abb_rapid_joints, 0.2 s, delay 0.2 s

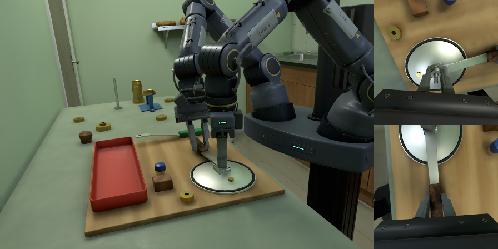R joints 2 40 23 102 -29 38 -36, 480 -45 30, 10 32 -94, 95 -30 0, 25. L joints -46 56 -55 84 26 62 136, 528 107 54, 0 0 -100, -60 -80 0, 20. Torso joints 478. Base. Camera 907 566 332, -51 -80 -30, -83 55 -6
T_ROB_R: MoveAbsJ [2.4,39.9,22.9,102.1,-28.6,38.4,-36.1], vmax, fine, tool0;
T_ROB_R: g_MoveTo 25.0;
T_ROB_L: MoveAbsJ [-46.4,55.9,-54.9,83.5,26.3,61.7,136.2], vmax, fine, tool0;
T_ROB_L: g_MoveTo 19.6;
Set_torso [478.0];
Set_base [0.0,0.0,0.0];

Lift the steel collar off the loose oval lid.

T_ROB_R: MoveAbsJ [2.5,39.8,23.0,102.2,-28.6,38.3,-36.2], vmax, fine, tool0;
T_ROB_R: g_MoveTo 0.0;
T_ROB_L: MoveAbsJ [-47.1,54.9,-55.5,82.8,25.6,63.4,136.7], vmax, fine, tool0;
T_ROB_L: g_MoveTo 0.4;
Set_base [-0.1,0.0,0.0];
